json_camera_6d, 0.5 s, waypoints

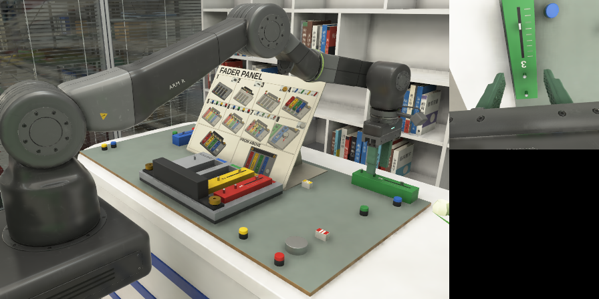R 392 42 1022, 1 94 34, -74 24 -62, 56. Base. Camera 465, -1 -94 -34
{"arm": {"position": [0.392, 0.042, 1.022], "rotation": [0.667, 0.252, -0.701, -0.745, 0.236, -0.624], "gripper": 0.056}, "base": [0.000, 0.000, 0.000]}

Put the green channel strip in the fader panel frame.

{"arm": {"position": [0.406, 0.066, 1.014], "rotation": [0.668, 0.252, -0.701, -0.745, 0.236, -0.624], "gripper": 0.056}, "base": [0.000, 0.000, 0.000]}
